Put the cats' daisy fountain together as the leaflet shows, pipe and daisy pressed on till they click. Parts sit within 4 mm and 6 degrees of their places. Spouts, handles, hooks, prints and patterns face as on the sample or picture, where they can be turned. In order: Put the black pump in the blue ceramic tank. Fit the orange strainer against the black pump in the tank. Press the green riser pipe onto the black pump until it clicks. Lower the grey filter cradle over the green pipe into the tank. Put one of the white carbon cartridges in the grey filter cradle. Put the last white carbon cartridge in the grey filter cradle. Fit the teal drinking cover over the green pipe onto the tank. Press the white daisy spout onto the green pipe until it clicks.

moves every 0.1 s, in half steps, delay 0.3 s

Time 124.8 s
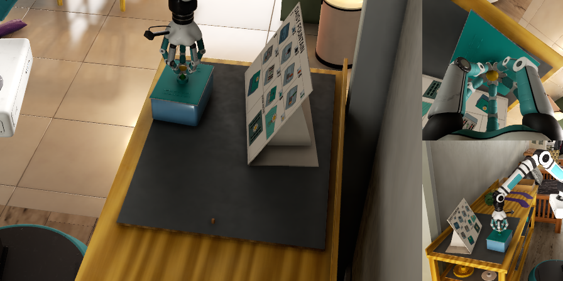C541 R484795666498600496556505583038t500473645i528489646m517521645r485521646l473490646e415672626

Rt500490502i508499501m505509501r493509501l491498501
Rt500489502i510499501m505510501r493510501l490498501
Rt500496501i505499501m503506501r496506501l495499501
Rm501502501r499502500
R498498498i499500500r500499500
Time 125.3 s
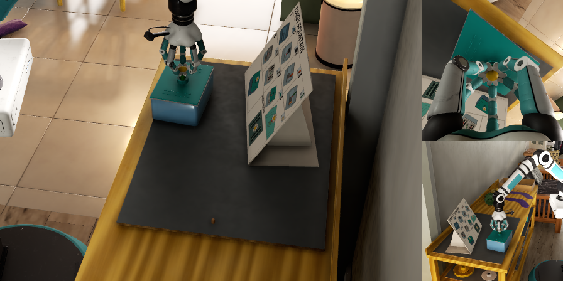C541 R484796666498600496556504583048t500467646i531489645m519525645r481525646l470490646e415672626

R498488498m500499500
R498476498
R498464498
R498454498
R498442498
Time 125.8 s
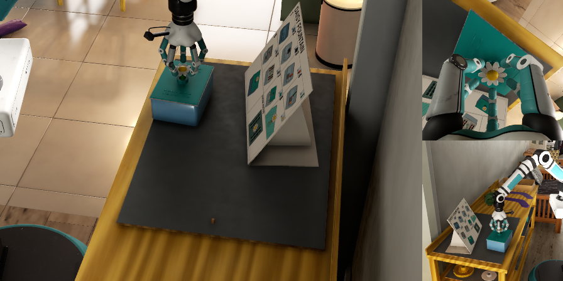C541 R484795666498600496556504583059t500463647i535489646m522531647r478530646l464489647e415672625

R498436498
R500444498
R500460498
R498480498
hold
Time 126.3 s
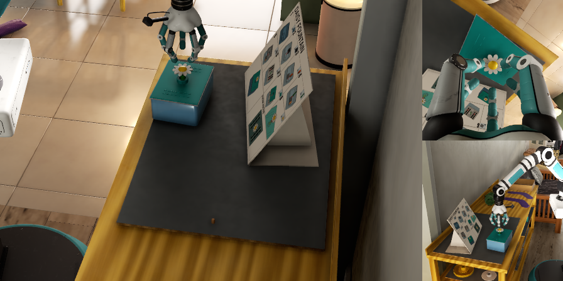C541 R484782666498600497556504583058t500463647i535489646m522530646r478530646l464489647e410667623

hold
hold
hold
hold
hold
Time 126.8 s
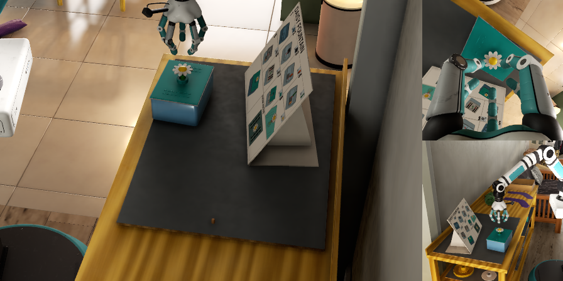C541 R484777666498600496556504583058t500463647i535489646m522530646r478530646l464489647e408665622

hold
hold
hold
hold
hold
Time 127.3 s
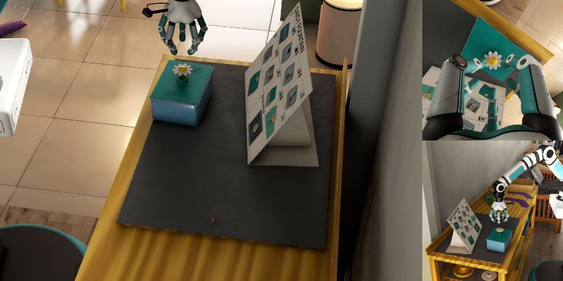C541 R484777666498600496556504583058t500463647i535489646m522530646r478530646l464489647e408665622

done
